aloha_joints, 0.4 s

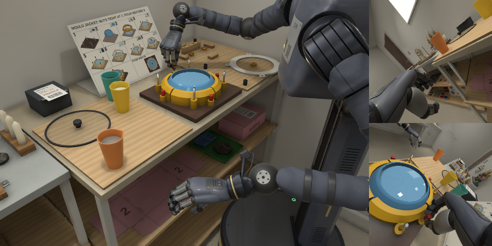R joints 36 50 -24 91 88 -85 -53, 521 -304 889, 0 -1 -100, 30 95 0, 7, tips 14 35 124, 24 56 126, 6 57 125, -10 43 56, -22 42 51. L joints -45 31 10 128 -19 -24 53, 374 354 781, 50 7 -87, -86 -11 -50, 44, tips 15 -18 124, 21 -76 125, 4 -77 125, -12 -77 121, -27 -78 109. Torso joints 667. Base. Camera 291 866 1396, 13 -82 -56, -99 -15 -1
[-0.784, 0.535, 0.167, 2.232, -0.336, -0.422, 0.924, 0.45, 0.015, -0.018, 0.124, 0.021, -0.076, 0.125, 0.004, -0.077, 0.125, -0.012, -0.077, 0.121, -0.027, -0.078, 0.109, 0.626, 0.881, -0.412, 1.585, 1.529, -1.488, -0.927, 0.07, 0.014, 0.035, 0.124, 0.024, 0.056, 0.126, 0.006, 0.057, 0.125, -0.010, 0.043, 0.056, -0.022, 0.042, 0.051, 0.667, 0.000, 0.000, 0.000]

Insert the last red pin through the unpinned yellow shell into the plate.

[-0.781, 0.537, 0.165, 2.233, -0.335, -0.426, 0.923, 0.46, 0.015, -0.018, 0.124, 0.021, -0.076, 0.125, 0.004, -0.077, 0.125, -0.012, -0.077, 0.121, -0.027, -0.079, 0.109, 0.617, 0.879, -0.414, 1.580, 1.525, -1.481, -0.935, 0.00, 0.016, 0.048, 0.120, 0.022, 0.048, 0.123, 0.006, 0.052, 0.123, -0.010, 0.043, 0.056, -0.021, 0.042, 0.051, 0.667, 0.000, 0.000, 0.001]
